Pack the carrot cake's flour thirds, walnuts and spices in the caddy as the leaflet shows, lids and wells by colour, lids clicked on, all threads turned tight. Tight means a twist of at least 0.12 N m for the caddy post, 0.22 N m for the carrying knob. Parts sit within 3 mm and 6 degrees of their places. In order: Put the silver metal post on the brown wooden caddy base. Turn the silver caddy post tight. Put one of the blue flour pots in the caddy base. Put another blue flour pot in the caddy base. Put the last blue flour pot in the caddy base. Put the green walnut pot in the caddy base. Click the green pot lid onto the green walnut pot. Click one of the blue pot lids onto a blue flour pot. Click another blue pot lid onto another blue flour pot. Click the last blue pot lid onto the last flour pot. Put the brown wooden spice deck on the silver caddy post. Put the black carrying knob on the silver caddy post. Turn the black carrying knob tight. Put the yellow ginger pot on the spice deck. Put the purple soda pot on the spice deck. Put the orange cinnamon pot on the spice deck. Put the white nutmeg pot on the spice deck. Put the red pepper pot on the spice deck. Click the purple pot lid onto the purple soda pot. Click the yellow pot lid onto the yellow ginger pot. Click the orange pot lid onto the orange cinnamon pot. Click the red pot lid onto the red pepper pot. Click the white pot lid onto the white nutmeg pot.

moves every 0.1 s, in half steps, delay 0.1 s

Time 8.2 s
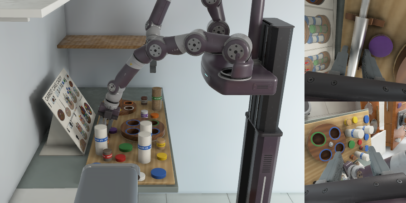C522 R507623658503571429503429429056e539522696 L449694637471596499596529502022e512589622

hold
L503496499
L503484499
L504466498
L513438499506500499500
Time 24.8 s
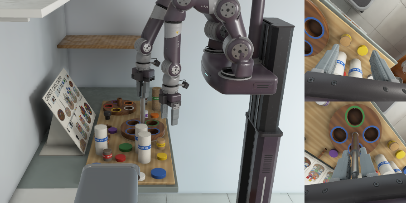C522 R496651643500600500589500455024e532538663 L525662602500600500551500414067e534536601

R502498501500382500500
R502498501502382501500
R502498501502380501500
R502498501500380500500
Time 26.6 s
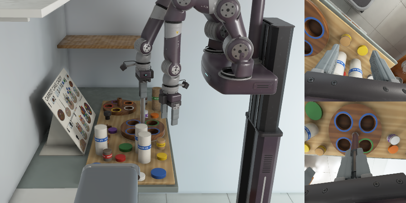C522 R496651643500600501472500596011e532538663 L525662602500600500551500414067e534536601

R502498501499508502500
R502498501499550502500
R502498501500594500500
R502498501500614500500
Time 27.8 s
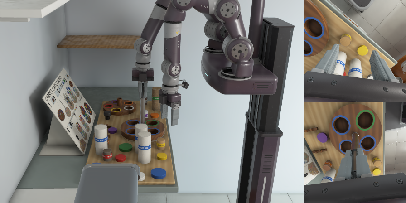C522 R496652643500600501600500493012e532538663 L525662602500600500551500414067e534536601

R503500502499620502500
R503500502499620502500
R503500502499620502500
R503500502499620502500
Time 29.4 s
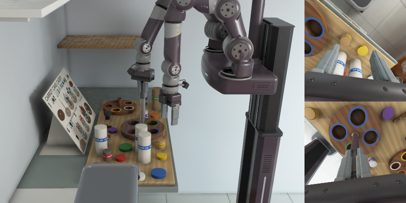C522 R496652643500600500413500549012e532538663 L525662602500600500551500414067e534536601

R502500501500526500500
hold
hold
R502498501500500500512
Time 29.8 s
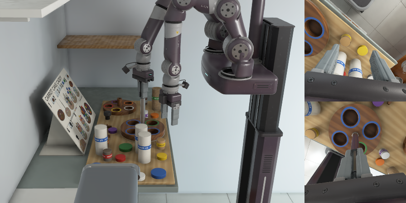C522 R496652643500600500432500573012e532538663 L525662602500600500551500414067e534536601

hold
hold
hold
R503498499499492502500
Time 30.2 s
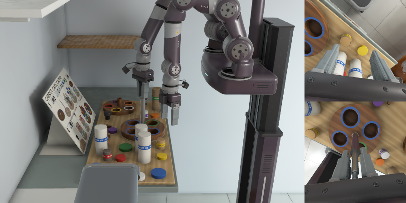C522 R496652643500600500432500574024e532538663 L525662602500600500551500414067e534536601

R503500499499450502500
R502500501500406500500
R502498501502384501500
R502498501502380501500
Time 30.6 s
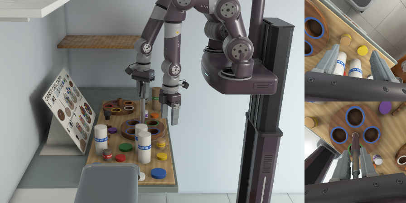C522 R496652643500600500411500545024e532538663 L525662602500600500551500414067e534536601

R503498502500380500500
R502498501500380500500
R502498501500382500500
R502498501500382500500
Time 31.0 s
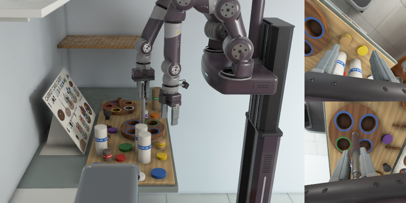C522 R496652643500600500409500458024e532538663 L525662602500600500551500414067e534536601

R502498501502380501500
R502498501502380501500
R502500501500382500500
R502500501500382500500
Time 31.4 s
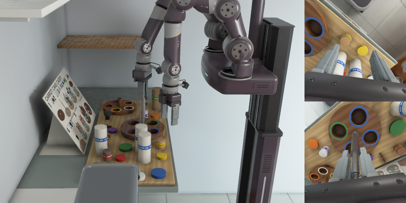C522 R496652643500600500476500403024e532538663 L525662602500600500551500414067e534536601

R502498501502380501500
R503498502502380501500
R504498501500380500500
R502498501500380500500
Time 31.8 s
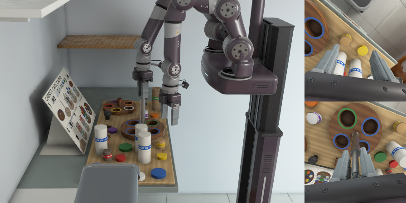C522 R496652643500600500561500421024e532538663 L525662602500600500551500414067e534536601

R502498501502380501500
R502498501502382501500
R502498501502382501500
R502498501500380500500
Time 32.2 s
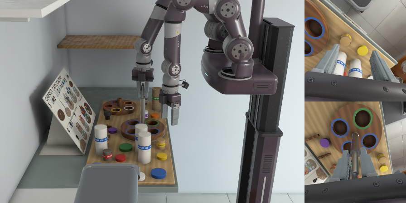C522 R496652643500600500600500498024e532538663 L525662602500600500551500414067e534536601

R502498501500380500500
R502498501500380500500
R502500501502382501500
R502500501501380503500
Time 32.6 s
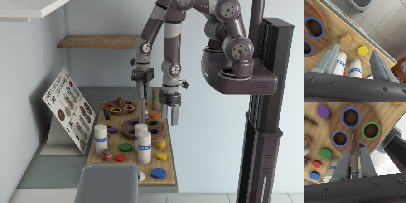C522 R496652643501600500564499577024e532538663 L525662602500600500551500414067e534536601

R503498499499380502500
R503496502500388500500
R502498501500430500500
hold
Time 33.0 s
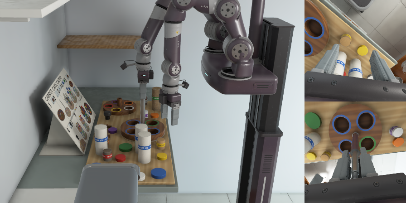C522 R496652643500600500482500598024e532538663 L525662602500600500551500414067e534536601

hold
hold
R503498502500500500476
hold
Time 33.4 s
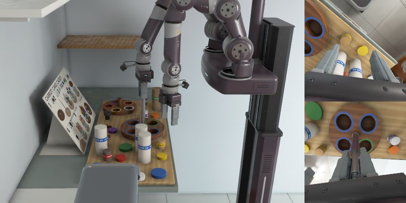C522 R496652643500600500472500596024e532538663 L525662602500600500551500414067e534536601

hold
R502498501
R502498501500528500500
R502498501500574500500
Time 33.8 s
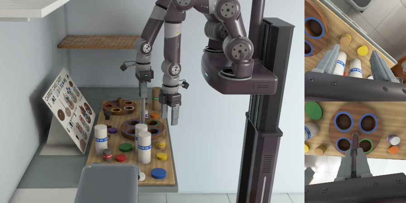C522 R496652643500600500472500596012e532538663 L525662602500600500551500414067e534536601

R502498501500608500500
R502498501500618500500
R502498501500618500500
R502498501499618502500
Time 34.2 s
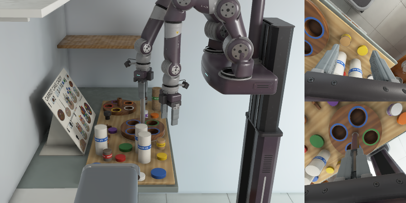C522 R496652643500600501550499587012e532538663 L525662602500600500551500414067e534536601

R502498501497620501500
R502498501497620501500
R503498502497620501500
R503498502497620501500
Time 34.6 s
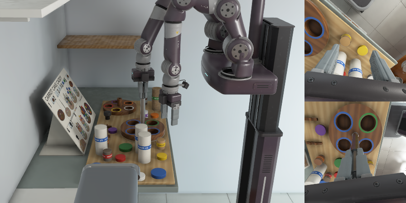C522 R496652643500600501599500515012e532538663 L525662602500600500551500414067e534536601

R503498502497620501500
R503498502497618501500
R503498502499620502500
R503498502499620502500
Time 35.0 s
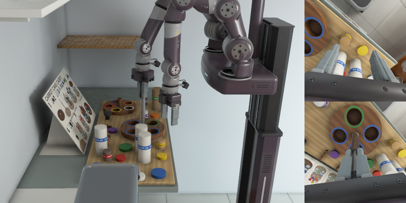C522 R495652643501600501574500433012e532538663 L525662602500600500551500414067e534536601

R503498502499620502500
R503498502499620502500
R503498502499620502500
R503498502499620502500
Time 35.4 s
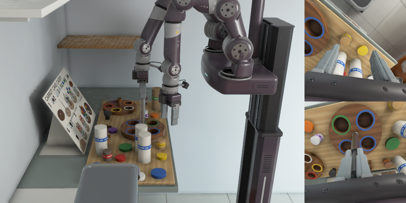C522 R495652643501600501493501400012e532539663 L525662602500600500551500414067e534536601

R504498501499618502500
R504498501499618502500
R504498501499620502500
R504498501499620502500
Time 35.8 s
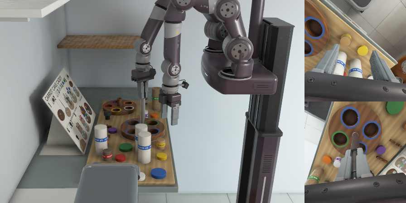C522 R495652643501600500418501443012e532538663 L525662602500600500551500414067e534536601

R504498501499620502500
R503498499500620500500
R503498499500618500500
R502498501500620500500
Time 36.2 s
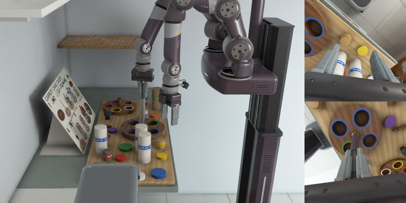C522 R496652643500600500404500528012e532538663 L525662602500600500551500414067e534536601

R502498501500594500500
R502498501500544500500
R502498501500510500500
hold
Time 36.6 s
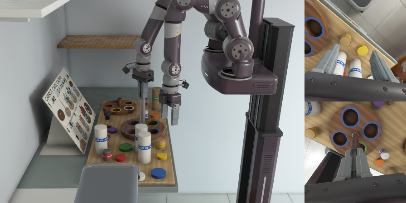C522 R496652643500600500432500573012e532538663 L525662602500600500551500414067e534536601

hold
R502498501500500500512
hold
hold
hold
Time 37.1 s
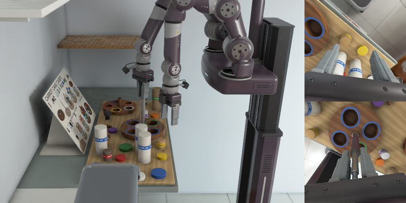C522 R496652643500600500432500573024e532538663 L525662602500600500551500414067e534536601

R503498499500474500500
R503498499500426500500
R502500501500392500500
R503500502501382503500
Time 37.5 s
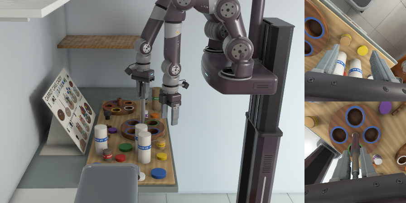C522 R496652643500600500416500554024e532539663 L525662602500600500551500414067e534536601

R503498502499380502500
R502498501500380500500
R502498501502382501500
R502498501502380501500
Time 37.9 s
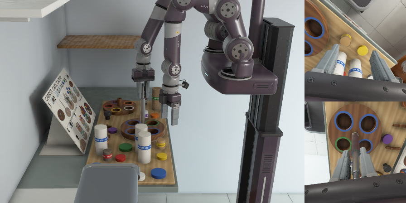C522 R496652643500600500409500458024e532538663 L525662602500600500551500414067e534536601

R502498501500380500500
R502498501500380500500
R502498501502382501500
R502498501502382501500
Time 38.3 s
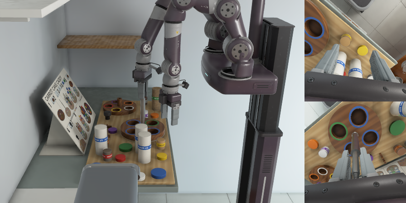C522 R496652643500600500476500403024e532538663 L525662602500600500551500414067e534536601

R503498499501382498500
R502498501501380498500
R502500501502380501500
R503500502501380503500
